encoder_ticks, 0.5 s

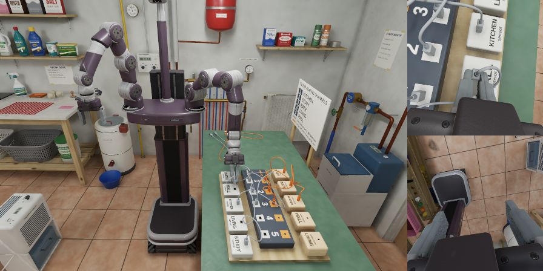R joints 31 1 8 131 0 40 -31, 286 -324 318, 0 0 -100, 0 -100 0, 94. L joints 38 51 19 109 -39 -36 1, 453 392 91, 60 1 -80, 1 -100 -1, 12. Torso joints 893. Base. Camera 1333 228 823, -88 1 -48, 0 100 1
2403,2060,2137,3540,2048,2502,1693,94,2481,2626,2261,3286,1609,1641,2061,12,893,0,0,2048

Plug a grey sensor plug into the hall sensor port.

2402,2060,2137,3540,2048,2502,1694,94,2484,2627,2259,3283,1606,1642,2062,0,893,0,0,2048
